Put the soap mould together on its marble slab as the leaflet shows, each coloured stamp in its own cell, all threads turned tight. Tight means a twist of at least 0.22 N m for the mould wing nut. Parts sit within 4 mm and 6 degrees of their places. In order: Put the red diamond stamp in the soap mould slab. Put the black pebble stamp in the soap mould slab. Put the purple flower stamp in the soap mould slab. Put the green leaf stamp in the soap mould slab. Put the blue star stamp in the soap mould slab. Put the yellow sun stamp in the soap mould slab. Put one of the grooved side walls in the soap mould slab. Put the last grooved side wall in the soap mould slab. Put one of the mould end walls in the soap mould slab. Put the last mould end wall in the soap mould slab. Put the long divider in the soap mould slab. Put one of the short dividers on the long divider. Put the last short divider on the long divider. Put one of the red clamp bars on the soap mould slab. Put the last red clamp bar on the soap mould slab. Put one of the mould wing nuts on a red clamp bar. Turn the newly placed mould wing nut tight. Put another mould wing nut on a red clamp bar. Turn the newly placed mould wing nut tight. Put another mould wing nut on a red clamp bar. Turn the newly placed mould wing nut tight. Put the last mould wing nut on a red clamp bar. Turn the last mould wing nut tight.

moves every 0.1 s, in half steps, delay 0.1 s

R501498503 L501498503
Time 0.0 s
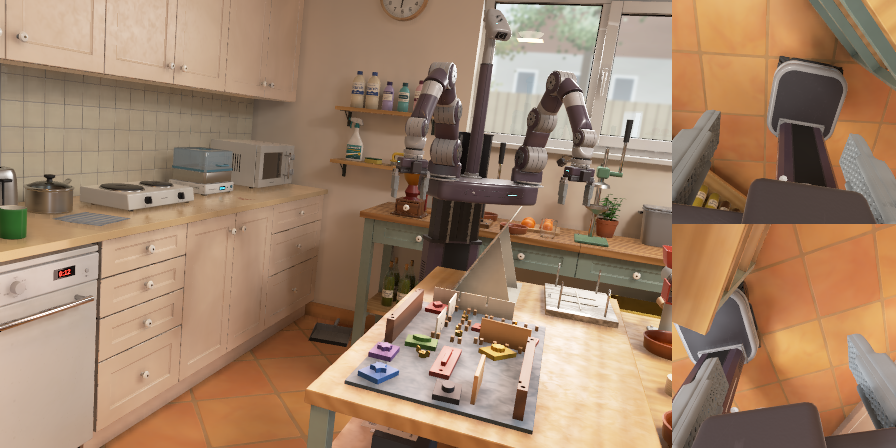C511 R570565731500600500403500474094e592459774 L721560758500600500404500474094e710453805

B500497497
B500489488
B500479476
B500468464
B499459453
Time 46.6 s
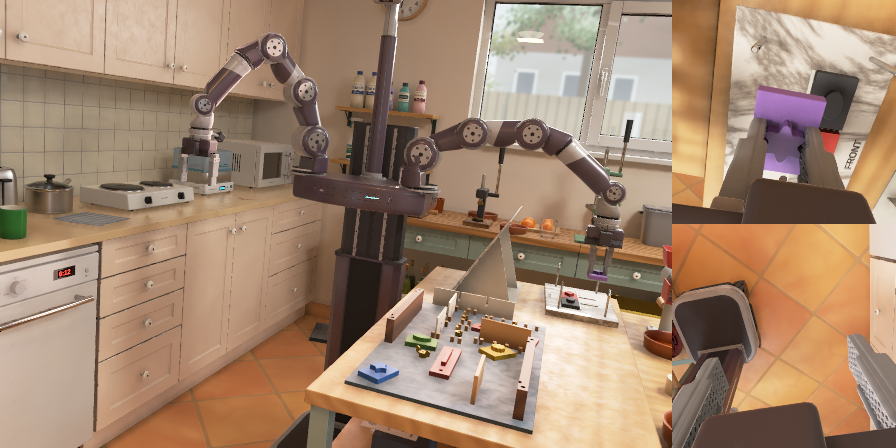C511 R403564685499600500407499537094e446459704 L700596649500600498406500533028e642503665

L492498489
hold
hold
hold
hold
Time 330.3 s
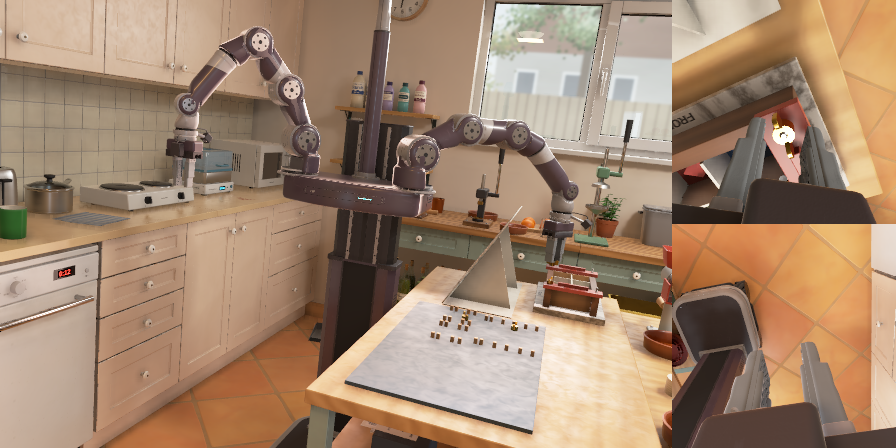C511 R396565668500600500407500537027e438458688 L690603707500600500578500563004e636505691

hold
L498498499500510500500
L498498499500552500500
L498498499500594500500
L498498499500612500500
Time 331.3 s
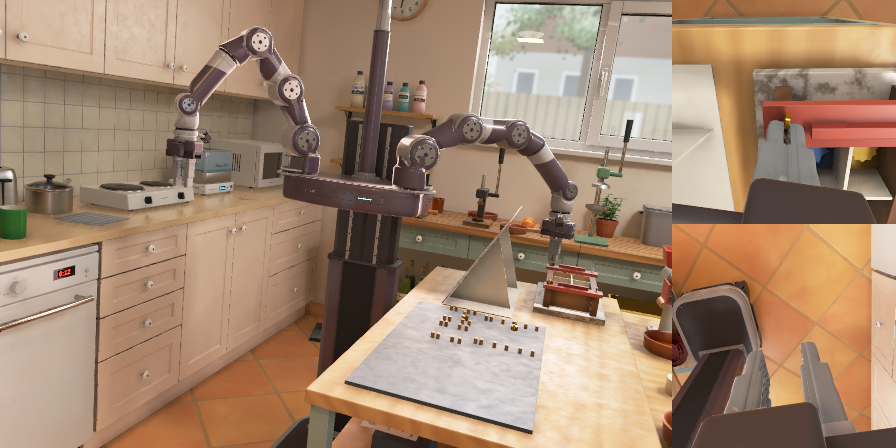C511 R396565668500600500407500537027e438458688 L690603707501600500578499437003e636504691

L501498498500616500500
L501498498500616500500
L501498498500616500500
L501498498500608500500
L499498497500568500500
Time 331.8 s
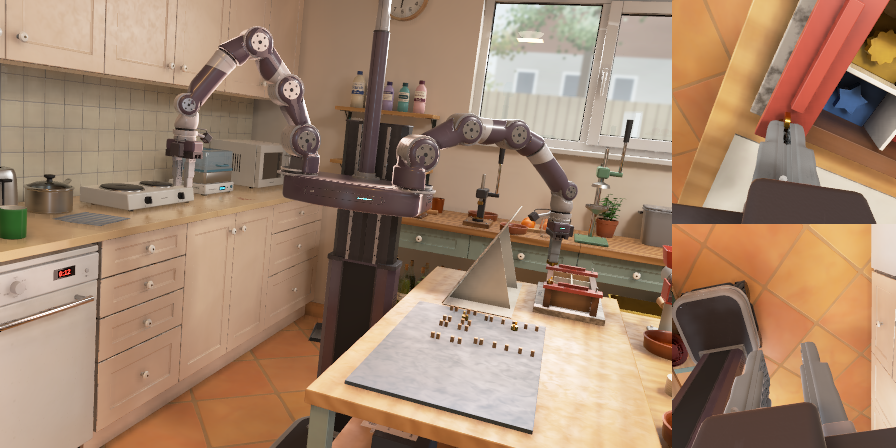C511 R396565668500600500407500537027e438458688 L690603707501600499470499405003e636504691

L499498497500524500500
hold
hold
L499498497500500500540
L499498497500500500540
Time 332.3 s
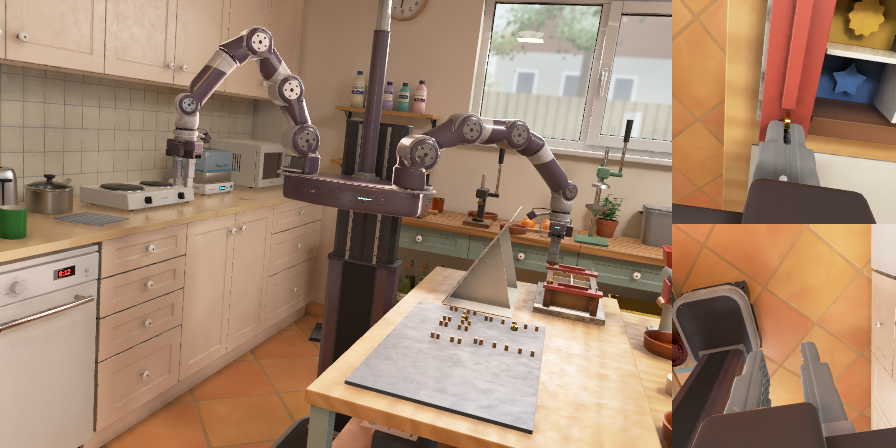C511 R396565668500600500407500537027e438458688 L690603707500600499459499409021e636504691

L499498497500498500523
hold
L498498499500492500500
L498498499500450500500
L498498499500406500500
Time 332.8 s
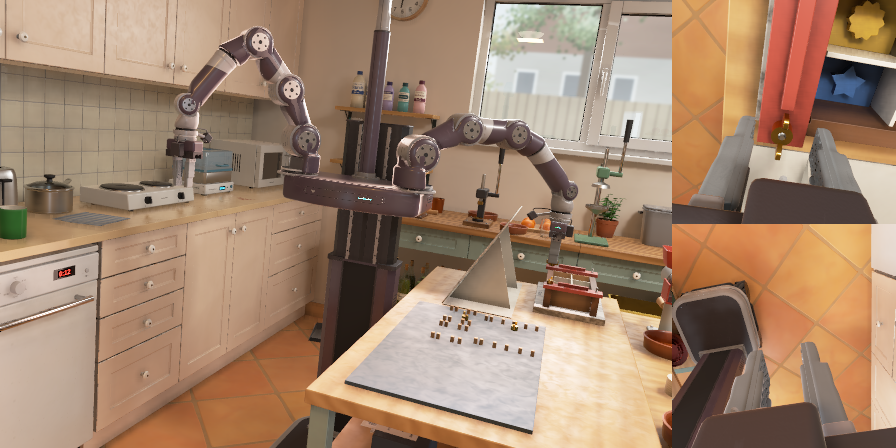C511 R396565668500600500407500537027e438458688 L690603706500600499475499403044e636504691

L498498499500388500500
L498498499500384500500
L498498499500384500500
L498498499500384500500
L498498499500382500500
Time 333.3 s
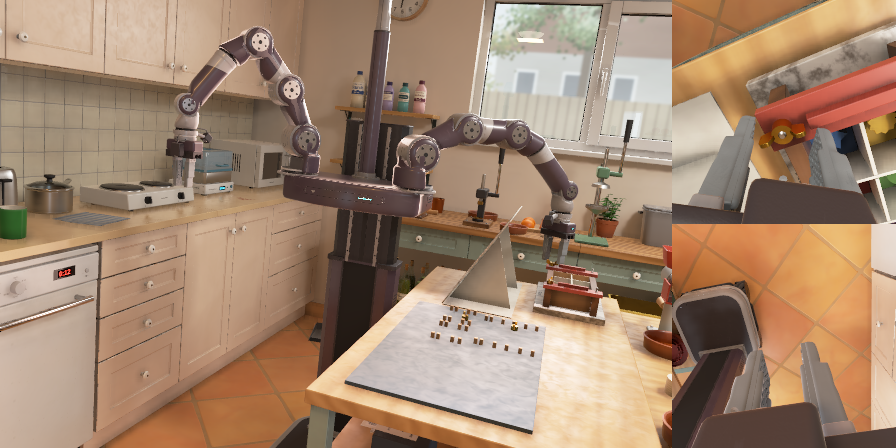C511 R396565668500600500407500537027e438458688 L690603707500600499567499426044e636504691

L498498499500382500500
L498498499500384500500
L498498499500384500500
L498498499500384500500
L498498499500392500460
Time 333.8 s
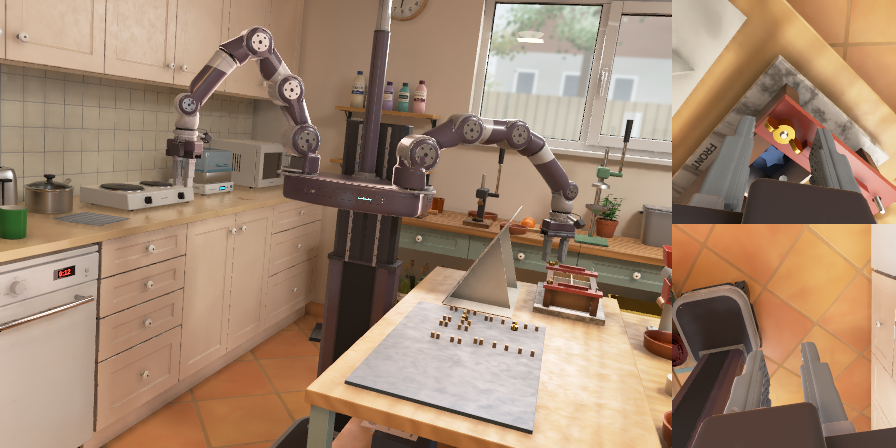C511 R396565668500600500407500537027e438458688 L690603707500600499596500528044e636504691

L500498500500434500460
L500498500501478498471
L498500499501496498500
L498500499500508500500
L498500499500550500500
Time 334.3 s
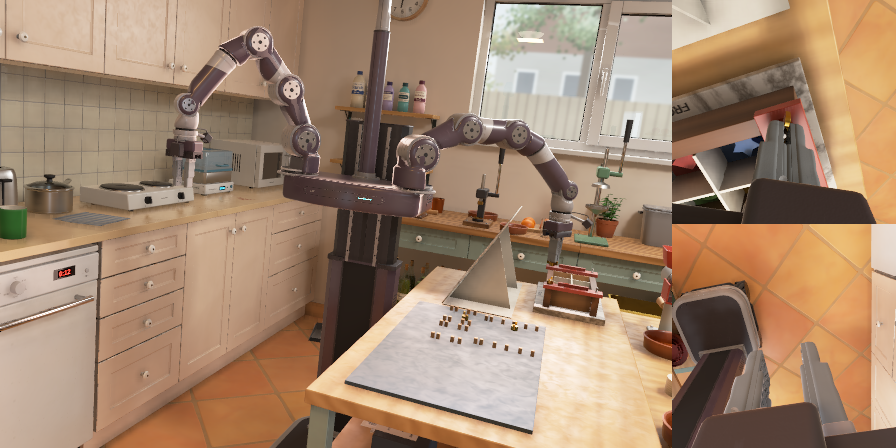C511 R396565668500600500407500537027e438458688 L690603707501600499577500564003e636504691

L498500499500594500500
L498500499500614500500
L498500499500616500500
L498500499500616500500
L498500499500616500500
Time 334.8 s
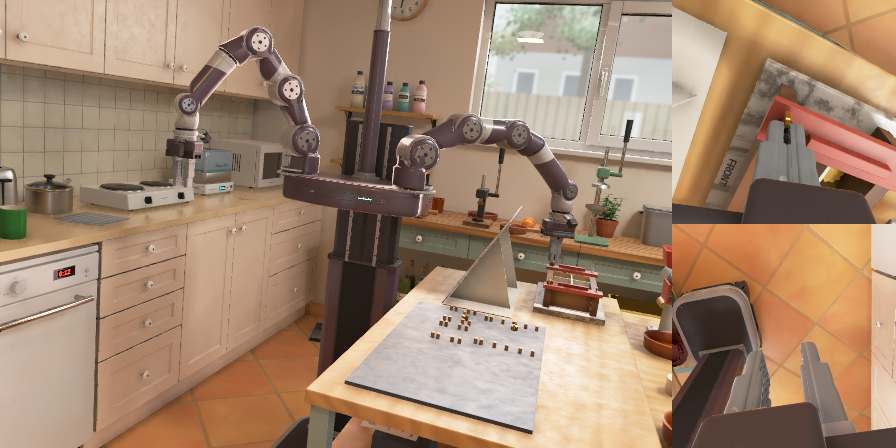C511 R396565668500600500407500537027e438458688 L690603707500600499594499467003e636504691

L498498499500618500500
L500498500500618500500
L500498500500616500500
L501498498500616500500
L501498498500616500500
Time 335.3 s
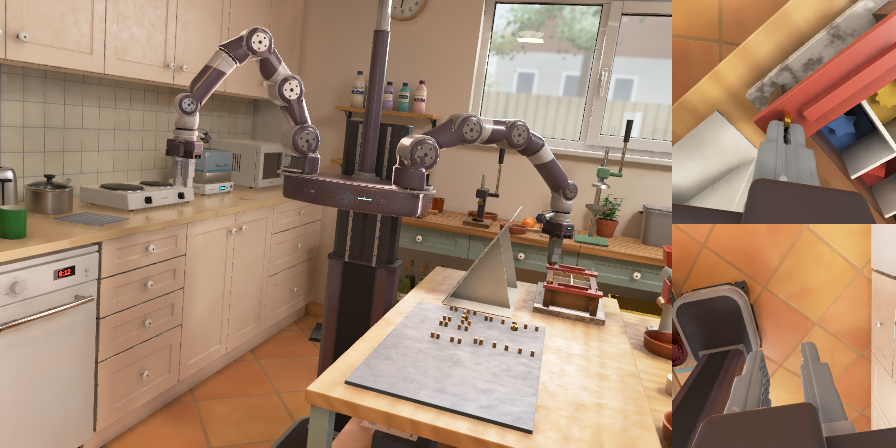C511 R396565668500600500407500537027e438458688 L690603707500600499511499401003e636504691

L501498498500608500500
L501498498500568500500
hold
hold
L499498497501500498500
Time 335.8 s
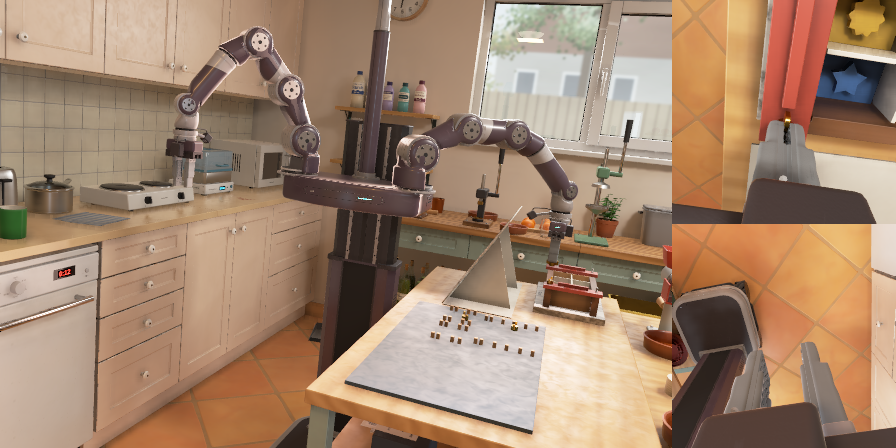C511 R396565668500600500407500537027e438458688 L690603707500600499460499408003e636505692

hold
hold
L499498497500500500540
L499498497500500500540
L499498497500500500539
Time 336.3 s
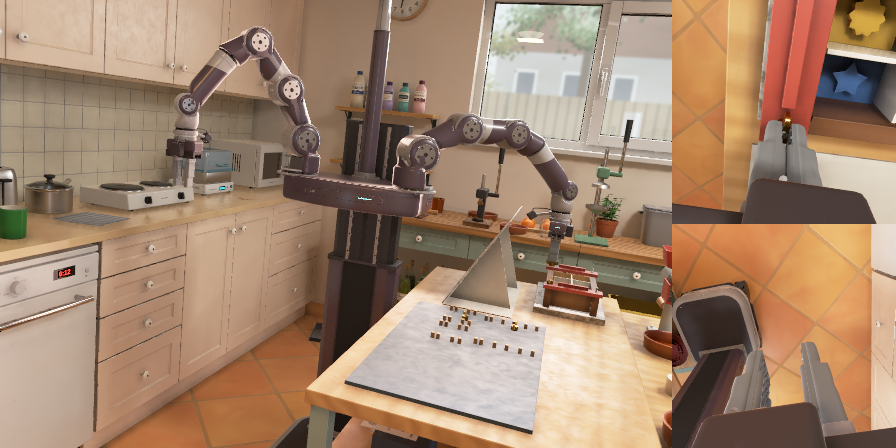C511 R396565668500600500407500537027e438458688 L690603707500600500460500408021e636504691

hold
L500498500500492500500
L498498499500450500500
L498498499500406500500
L498498499500386500500
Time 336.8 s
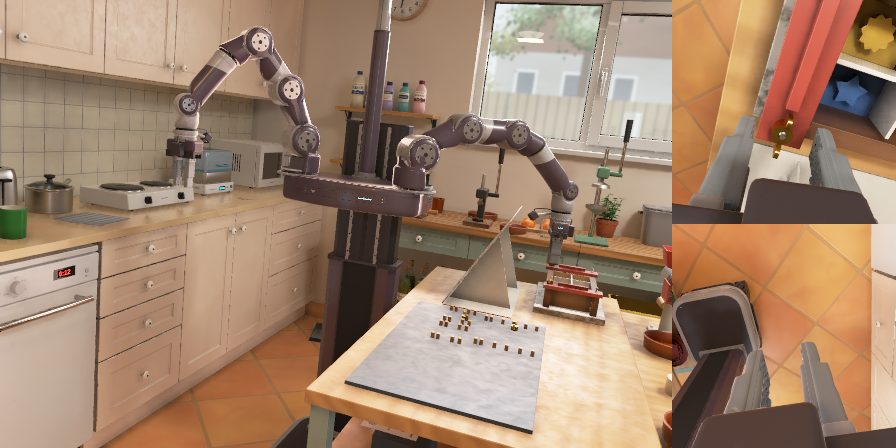C511 R396565668500600500407500537027e438458688 L690603707500600500485500401044e636504691

L498498499500384500500
L498498499500384500500
L498500499500382500500
L498500499501382498500
L498498499501384498500
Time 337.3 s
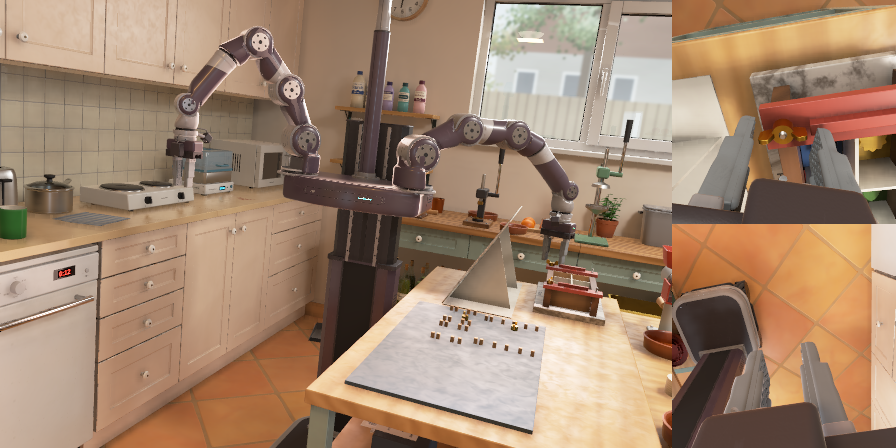C511 R396565668500600500407500537027e438458688 L690603707500600500588500453044e636505691

L498496499500384500500
L498498499500384500500
L498498499500384500500
L498498499500392500460
L498498499501432498460
